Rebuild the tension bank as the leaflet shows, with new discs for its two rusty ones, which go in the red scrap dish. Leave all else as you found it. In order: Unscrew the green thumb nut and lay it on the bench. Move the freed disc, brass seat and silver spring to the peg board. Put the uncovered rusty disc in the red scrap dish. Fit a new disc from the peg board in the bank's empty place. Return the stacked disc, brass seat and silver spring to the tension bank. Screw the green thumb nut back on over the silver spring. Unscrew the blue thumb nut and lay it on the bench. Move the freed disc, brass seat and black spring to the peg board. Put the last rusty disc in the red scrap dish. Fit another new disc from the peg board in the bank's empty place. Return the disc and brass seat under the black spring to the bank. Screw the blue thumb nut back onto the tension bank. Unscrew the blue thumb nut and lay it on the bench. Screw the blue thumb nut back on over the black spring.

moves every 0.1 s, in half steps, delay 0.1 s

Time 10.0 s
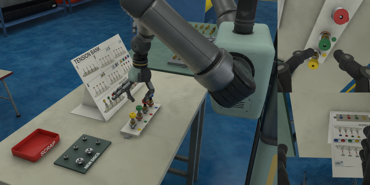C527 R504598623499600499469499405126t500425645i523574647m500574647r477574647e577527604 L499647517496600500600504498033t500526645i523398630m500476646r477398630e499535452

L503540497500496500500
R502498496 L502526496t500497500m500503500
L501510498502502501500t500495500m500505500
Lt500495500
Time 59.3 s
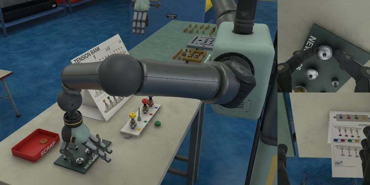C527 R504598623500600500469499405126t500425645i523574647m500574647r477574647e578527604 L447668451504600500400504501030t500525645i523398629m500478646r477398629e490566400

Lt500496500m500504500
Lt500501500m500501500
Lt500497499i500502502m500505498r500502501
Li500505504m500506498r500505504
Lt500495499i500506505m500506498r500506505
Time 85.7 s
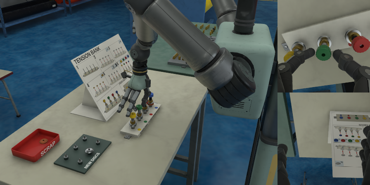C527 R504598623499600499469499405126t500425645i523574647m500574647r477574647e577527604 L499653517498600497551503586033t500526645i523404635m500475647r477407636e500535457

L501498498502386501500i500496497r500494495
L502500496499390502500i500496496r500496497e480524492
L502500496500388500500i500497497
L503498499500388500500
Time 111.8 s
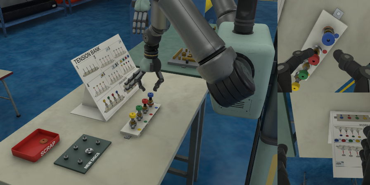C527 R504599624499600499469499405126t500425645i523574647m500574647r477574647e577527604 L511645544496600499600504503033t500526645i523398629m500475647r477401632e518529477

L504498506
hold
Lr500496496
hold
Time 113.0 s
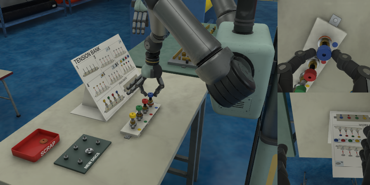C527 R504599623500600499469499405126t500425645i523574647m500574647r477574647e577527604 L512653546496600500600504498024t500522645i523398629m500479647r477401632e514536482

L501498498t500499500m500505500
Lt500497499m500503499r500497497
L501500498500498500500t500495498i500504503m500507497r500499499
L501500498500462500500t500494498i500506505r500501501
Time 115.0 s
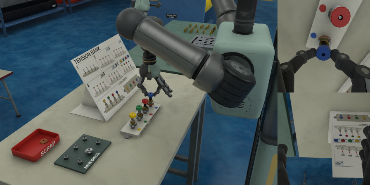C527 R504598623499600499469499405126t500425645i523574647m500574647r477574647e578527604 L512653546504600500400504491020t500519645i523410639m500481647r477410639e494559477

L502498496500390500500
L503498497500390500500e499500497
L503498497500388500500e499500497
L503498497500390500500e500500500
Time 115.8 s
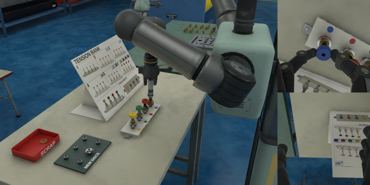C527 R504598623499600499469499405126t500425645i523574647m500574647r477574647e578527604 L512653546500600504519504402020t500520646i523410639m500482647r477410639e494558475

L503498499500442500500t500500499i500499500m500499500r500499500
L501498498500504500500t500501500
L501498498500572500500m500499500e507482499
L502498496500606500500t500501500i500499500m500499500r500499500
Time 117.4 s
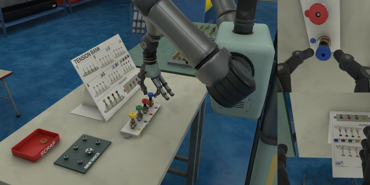C527 R504599623500600499469499405126t500425645i523574647m500574647r477574647e577527604 L511653546502600497425504565034t500527645i523399631m500475646r477401632e509540481

L503498497500610500500e503502508
L501500498500612500500e500504504
L501500498500612500500r500497498e507500505
L502498496500612500500e503500503
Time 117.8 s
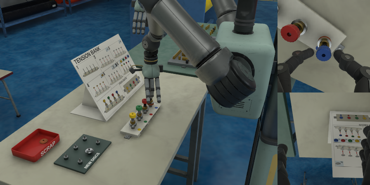C527 R504599623500600499469499405126t500425645i523574647m500574647r477574647e577527604 L512653546499600496510504599034t500527645i523399631m500475646r477401633e512538483

L503498497500612500500r500496496e498502499
L503498497500610500500e504496502
L502498496500614500500e503496499
L501498498500614500500e503496497
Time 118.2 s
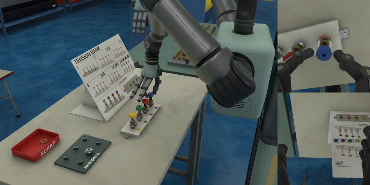C527 R504598623499600499469499405126t500425645i523574647m500574647r477574647e577527604 L512653546497600498575504566034t500527645i523399631m500475646r477398630e513538483

L501500498500612500500t500499500i500498498e500498496
L502498496500612500500t500496500m500503500
L502498496500608500500t500495500m500504500
L502498496500572500500t500495500
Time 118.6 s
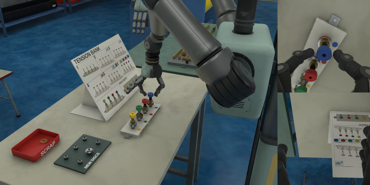C527 R504599623500600499469499405126t500425645i523574647m500574647r477574647e577527604 L512653546496600501597504477029t500524645i523400631m500477646r477397629e516535482

L502498496500530500500t500495500m500504500
Lt500495500m500504500
Lt500498500
Lt500501500m500504501
Lt500497499i500498498m500503499r500501501
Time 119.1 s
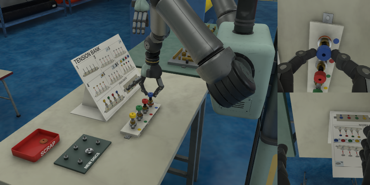C527 R504599623499600499469499405126t500425645i523574647m500574647r477574647e577527604 L512653546497600502593504465022t500522645i523400632m500481647r477397629e516534482

Lt500494498i500501501m500505498r500504504
Li500503503r500506505
Lt500493498i500504503m500505498r500506505
Li500504503r500506505
Lt500494499i500503502r500506505
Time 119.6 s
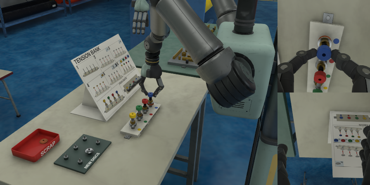C527 R504599623500600499469499405126t500425645i523574647m500574647r477574647e577527604 L512653546497600501593504465021t500520645i523404635m500482646r477403634e516534482

L501498498500498500500i500504503
L501498498500460500500i500504503m500506498r500501501
L501498498500412500500
L501498498502388501500
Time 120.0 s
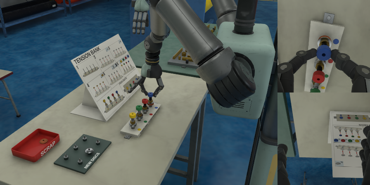C527 R504598623499600499469499405126t500425645i523574647m500574647r477574647e577527604 L512653546497600500599503486021t500520645i523408638m500481646r477407638e514536482

L501498498502382501500
L501498498500382500500
L501500498500384500500
L501500498500382500500
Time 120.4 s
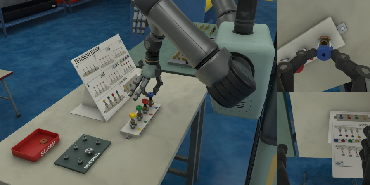C527 R504599623499600499469499405126t500425645i523574647m500574647r477574647e577527604 L512653546498600498573503568021t500520645i523409639m500481646r477407637e507543481

L501498498500382500500
L501498498499384502500e478530500
L502498496499382502500
L502498496500382500500
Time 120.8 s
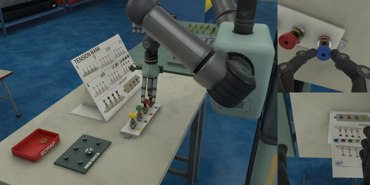C527 R504599623500600499469499405126t500425645i523574647m500574647r477574647e577527604 L512653546500600496504504600021t500520645i523409639m500481646r477407637e502548481

L500500496500380500500
L502498496500382500500
L502498496500382500500e480530492
L502498496500384500500
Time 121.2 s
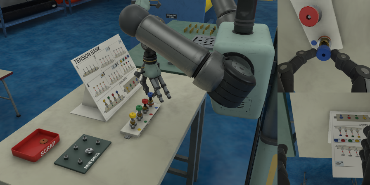C527 R504599623500600499469499405126t500425645i523574647m500574647r477574647e577527604 L512653546503600498418504557021t500520645i523409639m500481646r477407637e495558478

L502498496500384500500e490512494
L502498496500386500500e492506492
L503498497500388500500
L503498497500388500500e495506496
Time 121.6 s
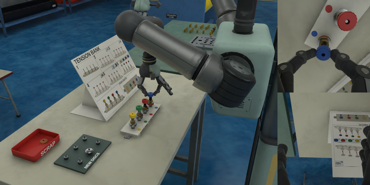C527 R504598623499600499469499405126t500425645i523574647m500574647r477574647e578527604 L511653546504600500401504484021t500519645i523409639m500481646r477407637e493560477

L503498497500388500500
L503498497502388501500e499500497
L503498497502386501500e501498498
L503498499500388500500e504494502
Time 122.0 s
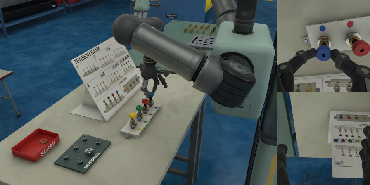C527 R504599623500600499469499405126t500425645i523574647m500574647r477574647e577527604 L512653546502600503457504410021t500520645i523409639m500481646r477407637e492561475

L503498499501388498500e503498503
L503498499500398500500t500497499m500504499e500502504
L501498498500424500500t500499500m500501500e505492504
L501498498502472501500t500501500m500499500
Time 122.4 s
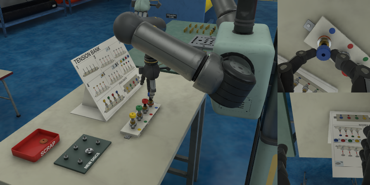C527 R504598623500600500469499405126t500425645i523574647m500574647r477574647e577527604 L512653546499600503534503406021t500520645i523409639m500481646r477407637e493559476

L501498498502542501500
L501500498500592500500t500501500m500499500e511478500
L501500498500610500500t500501500m500498500
L501498498500612500500t500504500m500496500
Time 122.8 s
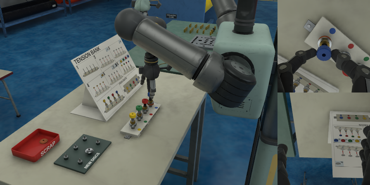C527 R504599623500600499469499405126t500425645i523574647m500574647r477574647e577527604 L512653546500600504496504400024t500522646i523409639m500480646r477407637e495555476

L501498498500610500500t500506499i500495496m500495500r500496497
L501498498500612500500t500504499i500492494m500497500r500494496
L502498496500614500500i500491493m500499500
L500498496500612500500i500493494r500496496
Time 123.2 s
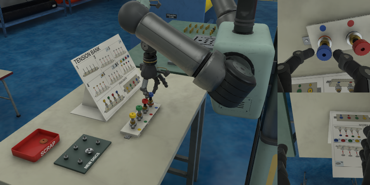C527 R504599623500600499469499405126t500425645i523574647m500574647r477574647e577527604 L512653546503600502430504429033t500526645i523405636m500476646r477404635e497552476

L501498498500612500500r500496496
L501498498500612500500t500499500i500497497e532470518
L501498498500612500500r500493494
L501498498500610500500
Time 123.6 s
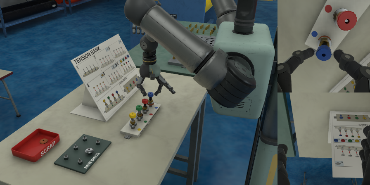C527 R504598623500600499469499405126t500425645i523574647m500574647r477574647e577527604 L511653546504600499402504518033t500527645i523398630m500475646r477403634e505544480

L501500498500612500500r500496496e538472518
L502500496500614500500r500498498
L502498496502610501500e527484513
L501498498500614500500e510496506
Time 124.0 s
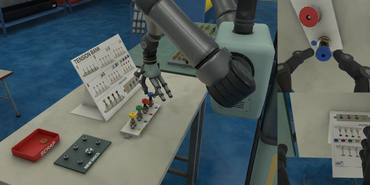C527 R504599623500600499469499405126t500425645i523574647m500574647r477574647e577527604 L512653546502600496449504586033t500526645i523398629m500475646r477398630e512538483

L501498498500612500500e500504504
L503498497500614500500e497504503
L503498497500610500500
L502498496500612500500e504498502
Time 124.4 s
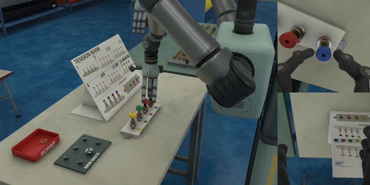C527 R504598623500600499469499405126t500425645i523574647m500574647r477574647e577527604 L512653546499600496531504595033t500526645i523398629m500475646r477397629e513538483

L502498496500614500500e497502497
L502500496500612500500e499500497
L501498498500612500500e499498497
L501498498500610500500t500497500m500502500
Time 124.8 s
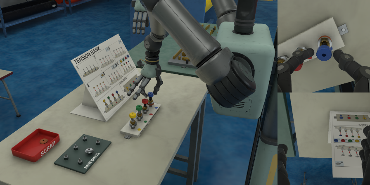C527 R504598623500600499469499405126t500425645i523574647m500574647r477574647e577527604 L512653546496600499592504539033t500526645i523398629m500475646r477397629e513537482

L502498496500612500500t500495500m500505500e513486499
L502498496500596500500t500495500
L502498496500550500500t500495500m500505500
L502500496500516500500t500500499m500505500
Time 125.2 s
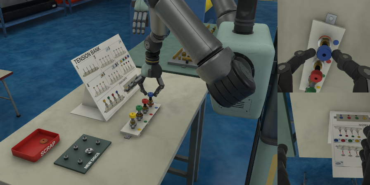C527 R504598623499600499469499405126t500425645i523574647m500574647r477574647e577527604 L512653546496600501594504467025t500522645i523398629m500480646r477397629e516534482

Lt500501500m500505500
L501498498t500497499i500501501m500503499r500501501
L503498499500480500500t500494499i500504504m500505498r500505504
L503498497500434500500i500506505r500506505
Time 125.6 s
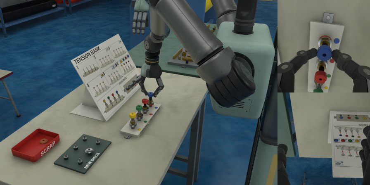C527 R504599623500600499469499405126t500425645i523574647m500574647r477574647e577527604 L512653546497600501594504466022t500522645i523398629m500482647r477398629e516534482

L501498498502396501500t500494499i500506505m500505498r500506505
L501498498502384501500t500495499i500506505m500506498r500506505
L501498498500384500500i500506505r500506505
L501498498500380500500i500505503r500505504
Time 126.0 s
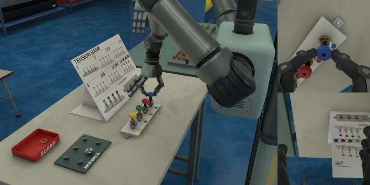C527 R504599623499600499469499405126t500425645i523574647m500574647r477574647e577527604 L512653546497600499592504539021t500520645i523404635m500482646r477405636e509540482

L501498498500380500500i500501500r500502501
L501498498502382501500r500499499e476530501
L501498498502384501500
L501498498500382500500
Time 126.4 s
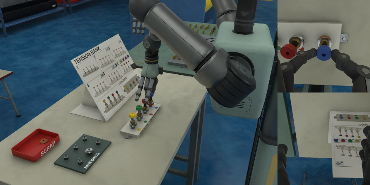C527 R504598623499600499469499405126t500425645i523574647m500574647r477574647e577527604 L512653546499600497526503597021t500520645i523411640m500481646r477410639e503547481

L501498498500382500500
L501498498500382500500
L502498496500380500500
L502498496500382500500e481530494
